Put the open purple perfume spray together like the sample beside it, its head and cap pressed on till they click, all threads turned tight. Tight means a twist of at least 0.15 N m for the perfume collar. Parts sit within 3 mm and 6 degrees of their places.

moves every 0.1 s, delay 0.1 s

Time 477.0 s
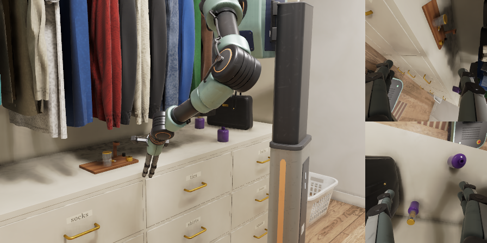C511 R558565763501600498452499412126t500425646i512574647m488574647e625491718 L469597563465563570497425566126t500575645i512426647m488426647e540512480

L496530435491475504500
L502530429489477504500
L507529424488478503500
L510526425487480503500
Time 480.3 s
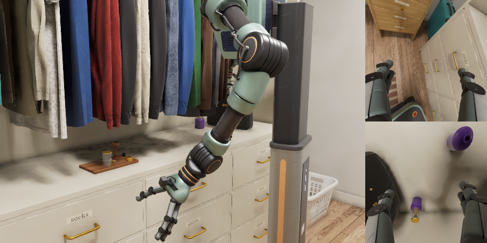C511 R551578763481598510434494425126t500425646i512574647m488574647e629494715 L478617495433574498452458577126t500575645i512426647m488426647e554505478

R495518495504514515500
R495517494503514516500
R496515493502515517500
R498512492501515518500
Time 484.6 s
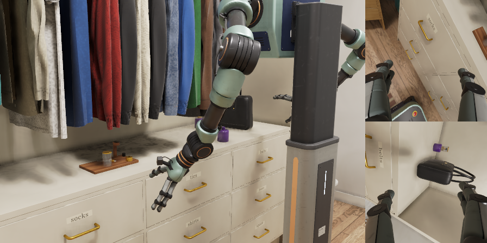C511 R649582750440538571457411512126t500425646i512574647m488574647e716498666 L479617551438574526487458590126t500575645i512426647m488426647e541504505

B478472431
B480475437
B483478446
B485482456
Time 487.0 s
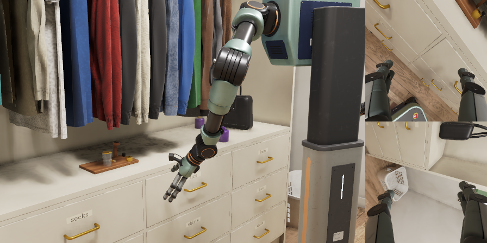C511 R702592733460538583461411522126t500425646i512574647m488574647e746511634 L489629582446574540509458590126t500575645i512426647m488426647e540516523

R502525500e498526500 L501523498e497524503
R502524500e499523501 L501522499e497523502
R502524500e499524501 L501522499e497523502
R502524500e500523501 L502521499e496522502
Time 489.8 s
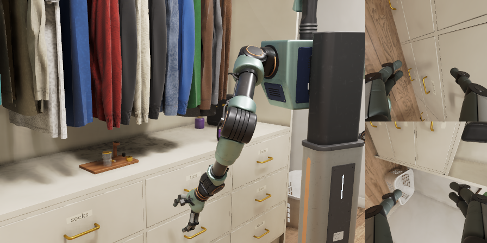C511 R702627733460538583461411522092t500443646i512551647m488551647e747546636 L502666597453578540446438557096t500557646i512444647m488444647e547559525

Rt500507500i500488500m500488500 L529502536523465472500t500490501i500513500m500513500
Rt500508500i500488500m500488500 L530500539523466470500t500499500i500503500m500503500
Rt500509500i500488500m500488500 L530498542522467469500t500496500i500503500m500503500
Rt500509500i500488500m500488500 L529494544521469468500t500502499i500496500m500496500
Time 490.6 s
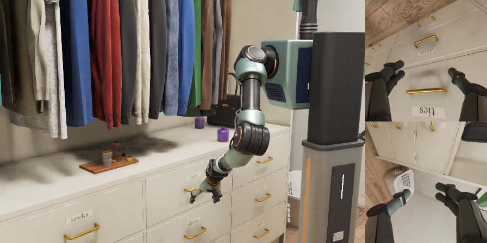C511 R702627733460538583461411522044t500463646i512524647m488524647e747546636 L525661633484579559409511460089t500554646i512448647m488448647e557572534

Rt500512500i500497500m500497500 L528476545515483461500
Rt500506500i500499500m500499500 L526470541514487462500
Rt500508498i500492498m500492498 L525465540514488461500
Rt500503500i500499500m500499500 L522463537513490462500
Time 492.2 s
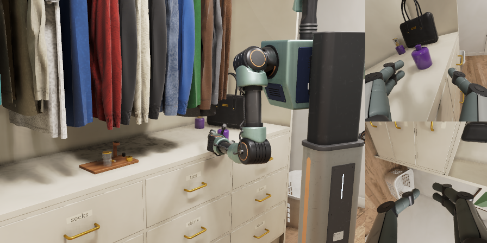C511 R702627733460538583461411522026t500478645i512521647m488521647e747546636 L549610704522512597595520476089t500554646i512447647m488447647e568592574

L506499523495496479500
L504500511497498490500
L502501504
hold
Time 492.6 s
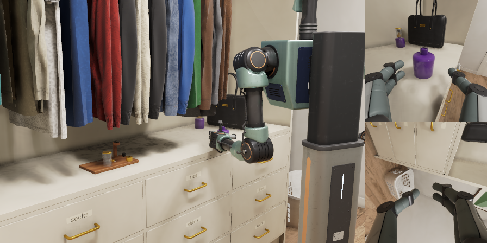C511 R702627733460538583461411522026t500478645i512521647m488521647e747546636 L550609710520513597598500480089t500554646i512447647m488447647e571592580

L501501499500500500500
hold
hold
L502500499
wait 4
R503504501 L502500500
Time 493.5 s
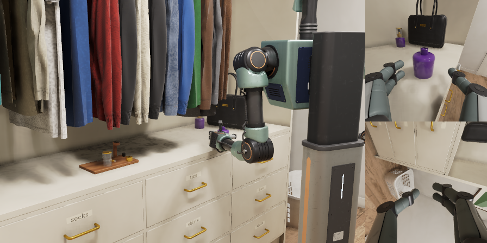C511 R702627733460538583461411522026t500478645i512521647m488521647e747546636 L550609710520513597598500480089t500554646i512447647m488447647e571592580

hold
hold
hold
L501501508t500493500i500504500m500504500
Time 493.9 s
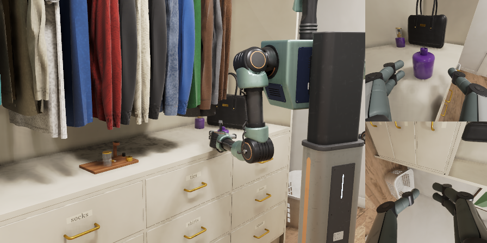C511 R703628733460538583461411522026t500478645i512521647m488521647e746546635 L551609710520513597598500480089t500554646i512447647m488447647e571592580

L501502517500501500500
L502502519
L503502516t500498500i500504500m500504500
L504502514i500504500m500504500
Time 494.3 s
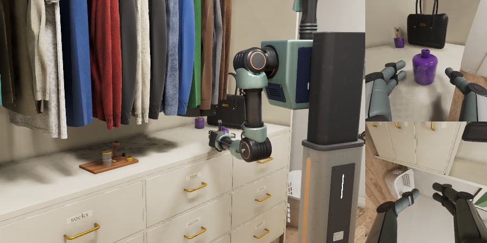C511 R703628733460538583461411522026t500478645i512521647m488521647e746546635 L551610718521513597598500479079t500547646i512451647m488451647e571593587

L504502512i500504500m500504500
L504502512t500498500i500504500m500504500
L504502511t500497500i500504500m500504500
L503501507i500504500m500504500
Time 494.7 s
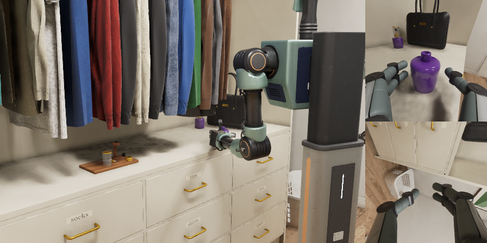C511 R703628733460538583461411522026t500478645i512521647m488521647e747546635 L552611723521512597598500479073t500546646i512456647m488456647e571593592

Lt500497500i500504500m500504500
Lt500496500i500505500m500505500
Lt500496500i500505500m500505500
Lt500495500i500505500m500505500
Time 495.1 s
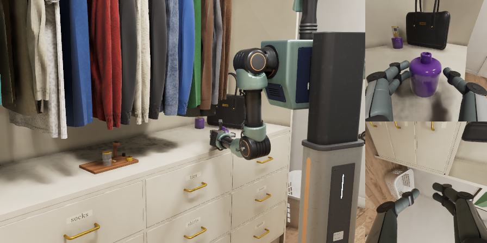C511 R703628733460538583461411522026t500478645i512521647m488521647e747546635 L552611723521513597598500479064t500542646i512461647m488461647e571593593

Lt500495500i500505500m500505500
Lt500495500i500505500m500505500
Lt500495500i500505500m500505500
Lt500492499i500506499m500506499
Lt500477494i500517496m500517496
Rt500496500i500504500m500504500 L501499499t500463487i500528492m500528492
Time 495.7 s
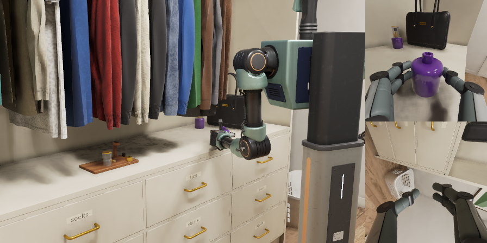C511 R703628733460538583461411522026t500478645i512521647m488521647e747546635 L552611723521513597598500479055t500537646i512465647m488465647e571593593

Rt500488500i500513500m500513500 L500494495t500460484i500531490m500531490
R501501500t500486500i500515500m500515500 L500487490500501501500t500460484i500533490m500533490
R497500498499501502500 L503484484501504503500
R492497497499503505500 L508486479502507505500
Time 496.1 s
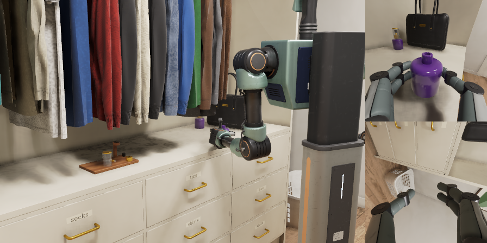C511 R702628733460538583461411522052t500465645i512534647m488534647e747546635 L552607720523513597597502477053t500536645i512465647m488465647e571593590

R481492494497507509500 L515491472501510506500
R471488492495510513500 L521496467500511506500
R464486489492511515500 L524500466500511505500
R464486489491511516500 L523502468500510505500
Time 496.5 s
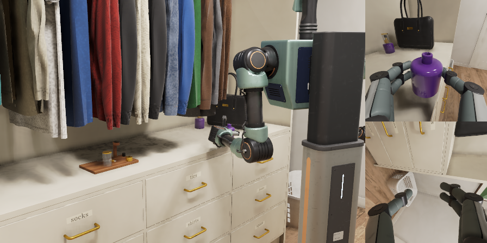C511 R691623730464538585480408532055t500463645i512536647m488536647e747546633 L559604708535515592593510463053t500536645i512465647m488466647e572592580

R462486490490511517500 L523507469499511505500
R462486490489510518500 L522511470498511505500
R460485490488509519500 L521517471497510506500
R459485490487508520500 L520523471497510506500
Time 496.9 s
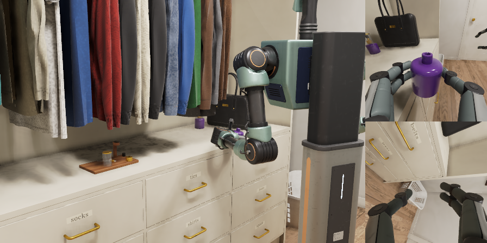C511 R674616726467543584508412548056t500463645i512536647m488536647e743553627 L568609695547521586585515450053t500536645i512465647m488466647e574591571

R456486490487507522500 L520528471496510506500
R454487489487506523500 L519531472495511506500
R453487490488505524500 L519532472495511506500
R454487491488503523500 L518531473496510506500
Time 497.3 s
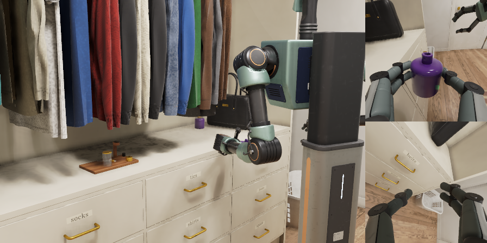C511 R653610722461546580539430560056t500463645i512536647m488536647e729568615 L576621683557530576575518437053t500536645i512465647m488466647e575589566

R462490493490501519500 L515526477497508505500
R474493494493500513500 L511518485498506503500
R488498497496499507500 L507510492498504502500
R498500499498499503500
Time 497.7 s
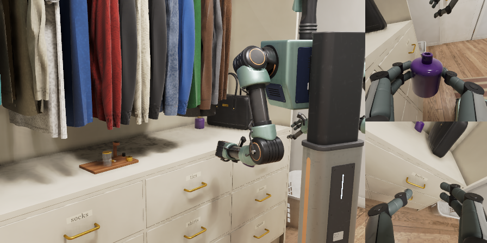C511 R640607720452546575553446566056t500463645i512536647m488536647e715577610 L581630676562536570568519429053t500536645i512465647m488466647e576588564

hold
hold
R503501499 L501500499
hold
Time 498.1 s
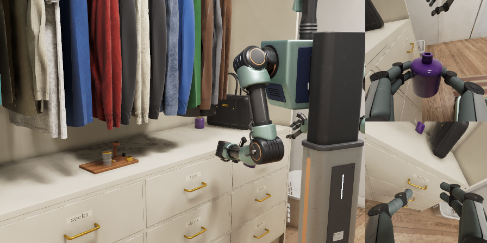C511 R640607720452546575553447567056t500463645i512536647m488536647e716577610 L581630676562536569568519429053t500536645i512465647m488466647e576588564

B500501501
B499507507
B498516516
B496526527
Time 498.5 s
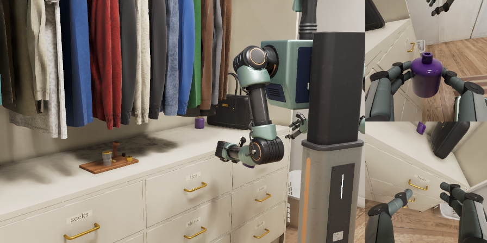C511 R636607719450546573551447568056t500463645i512536647m488536647e713577611 L578630674561537571569520431053t500536645i512465647m488466647e574588561

B494535536
B493544546
B491552554
B490558561
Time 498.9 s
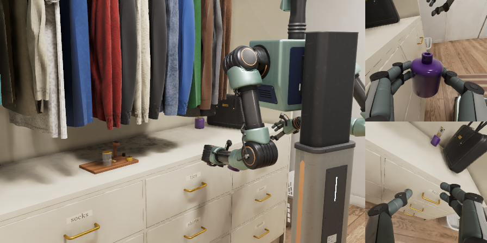C511 R605607710441546566542447574056t500463645i512536647m488536647e696577612 L553630658551537578577519440053t500536645i512465647m488466647e564588546

B488562565
B487565570
B486570574
B486571575
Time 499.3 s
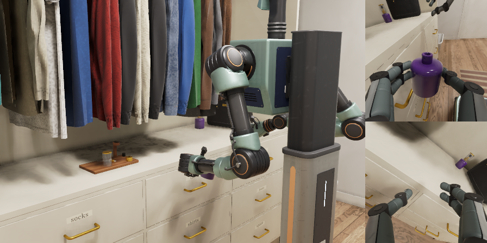C511 R561607687429546554527447581056t500463645i512536647m488536647e669576608 L520630626535537586588519456053t500536645i512465647m488466647e553588517

B486572576
B486571576
B487568573
B488562567
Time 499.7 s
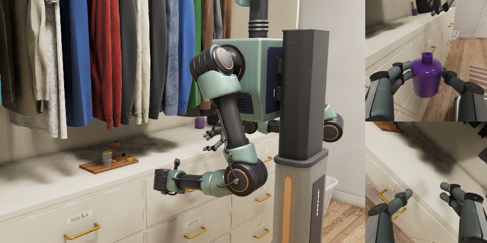C511 R517607653419546537509447584056t500463645i512536647m488536647e641576599 L491630585516536592595519476053t500536645i512465647m488466647e547588485

B489558561
B487553559
B490546550
B494539540
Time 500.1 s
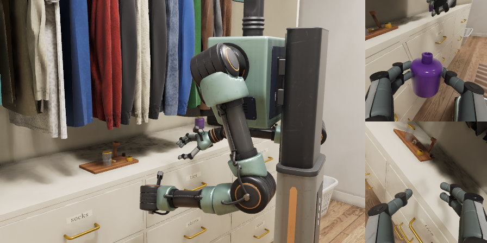C511 R492607622414546524495447585056t500463645i512536647m488536647e620578588 L477629550500536593598520492053t500536645i512465647m488466647e547588461

B497531531
B498520521
B499509511
R502501500
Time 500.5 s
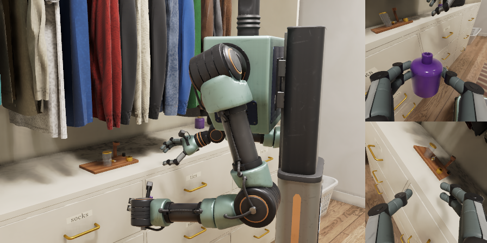C511 R482607608413546518489447584056t500463645i512536647m488536647e612578582 L472630535494536593598519499053t500536645i512465647m488466647e548588451

hold
hold
hold
hold
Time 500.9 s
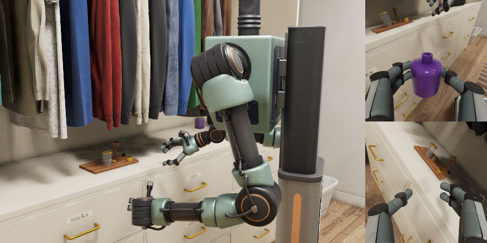C511 R482607608413546517489447584056t500463645i512536647m488536647e612578582 L472630536494537593598519499053t500536645i512465647m488466647e548588451

hold
hold
R499501499 L500501500
R489501499497500503500 L496505502499502503500
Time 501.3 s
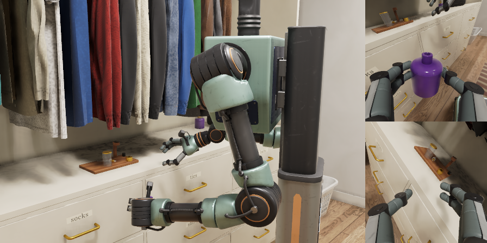C511 R482607608413546517489447584056t500463645i512536647m488536647e612578582 L472630535494537593598519499053t500536645i512465647m488466647e547588451

R477501500493499506500 L490510506498503506500
R460502502488498509500 L482517511496506510500
R446503504484498512500 L476523517495508513500
R438502505481498514500 L472527520493509516500
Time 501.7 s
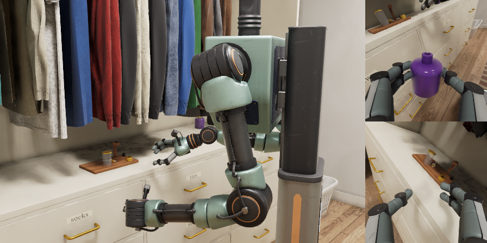C511 R467607609408537509493460591056t500463645i512536647m488536647e598586581 L465636540496541591594532490053t500536645i512465647m488466647e539591457

R437500504479498515500 L472528520493509517500
R441496504479497513500 L474526519493509516500
R447494503480496510500 L477523517493509514500
R459494502483495505500 L482518513494507511500
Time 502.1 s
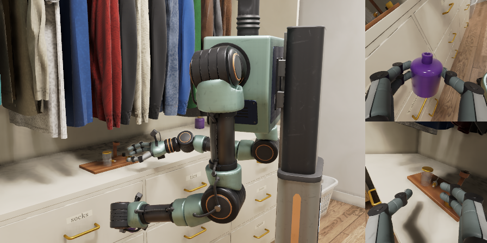C511 R441606611402521497494488599056t500463645i512536647m488536647e574592583 L454647548498549587583550474053t500536645i512465647m488466647e525593467

R474497500487495501500 L488512507496504507500
R488498498493496499500 L495505503498502504500
L500501500
hold
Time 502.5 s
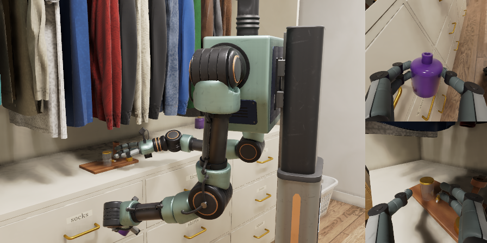C511 R434605611403520489489500599056t500463645i512536647m488536647e566592586 L450650551498552585578554469053t500536645i512465647m488466647e521593470

R501500499500500500500
hold
hold
R501500498
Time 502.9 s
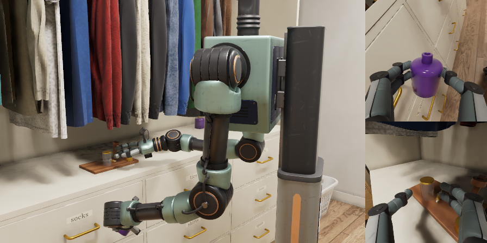C511 R434605611403520489489500599056t500463645i512536647m488536647e566592587 L451650551498552585578554469053t500536645i512465647m488466647e521593470

hold
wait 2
R501499498 L500500498
R500498496 L499501497
hold
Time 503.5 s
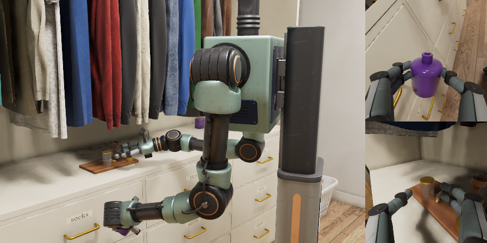C511 R434605611403520489489500599056t500463645i512536647m488536647e566592586 L450650551498552585578554469053t500536645i512465647m488466647e521593469

hold
hold
R494501499t500502500i500497500m500497500
R488503500i500498500m500498500
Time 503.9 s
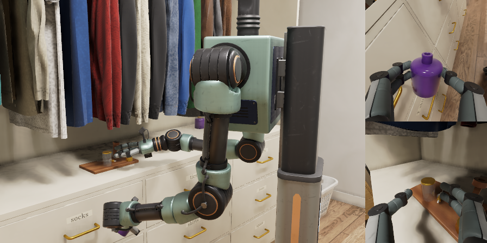C511 R434605611403520489489500599056t500463645i512536647m488536647e565592586 L450650550498552585578554469053t500536645i512465647m488466647e521593469

R485503499t500507499i500495499m500495499
R487503499t500501500i500499500m500499500
R489502498t500506499i500495499m500495499
R490502497t500499500i500500501m500500501
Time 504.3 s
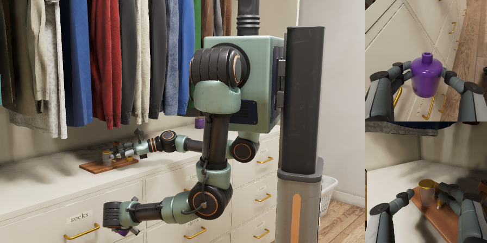C511 R428606611403520489489500599048t500467645i512533646m488533646e559592585 L450650550498552585578554469053t500536645i512465647m488466647e521593469

R490502497t500505500i500496500m500496500
R491502498t500498501i500500501m500500501
R495501498
Ri500501500m500501500
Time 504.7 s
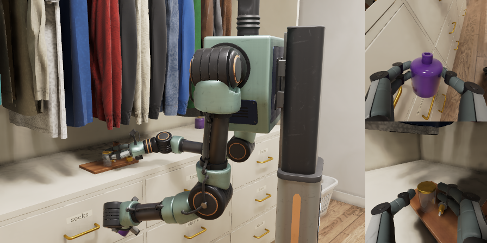C511 R423607610403520489489500599044t500469645i512531647m488531647e555591585 L450650550498552585578554469053t500536645i512465647m488466647e521593469

R501500498t500499500
hold
Rt500504500i500495500m500495500
Rt500505500
Rt500505500i500495500m500495500
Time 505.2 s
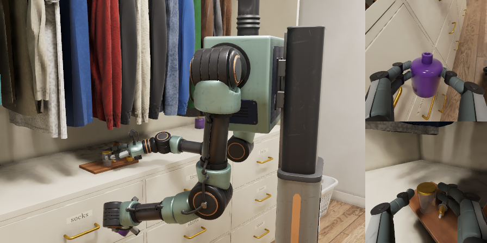C511 R423607610403520489489500599043t500469645i512529647m488529647e555591585 L450650550498552585578554469053t500536645i512465647m488466647e521593469

Rt500505500i500494500m500494500
Rt500505500i500494500m500494500
Rt500505500i500494500m500494500
Rt500501499i500499499m500498499
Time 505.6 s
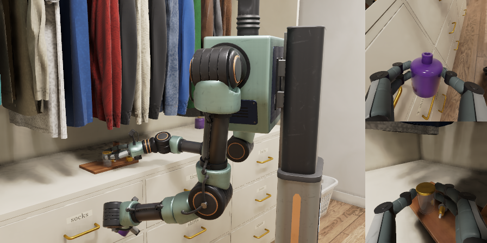C511 R423607610403520489489500599033t500474646i512523647m488524647e555591585 L450650550498552585578554469053t500536645i512465647m488466647e521593469

Rt500506498i500496498m500495498
Rt500512496i500492497m500492497
Rt500515496i500490497m500490497
Rt500514496
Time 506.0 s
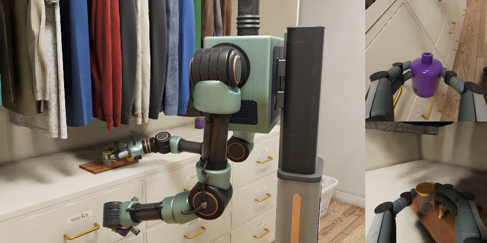C511 R423607610403520489489500599031t500475645i512523646m488523647e555591585 L450650550498552585578554469053t500536645i512465647m488466647e521593469

Rm500490497
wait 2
R497495495
R492491491
R485492485
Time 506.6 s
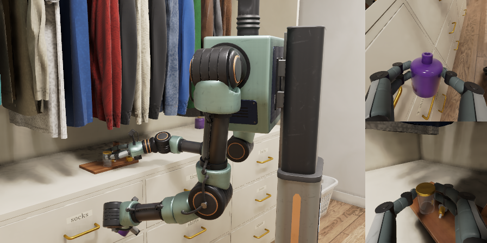C511 R422606610403520489489500599030t500475645i512523646m488523647e553591583 L450650550498552585578554469053t500536645i512465647m488466647e521593469

R481496481
R483500482
R489502487
R493505492
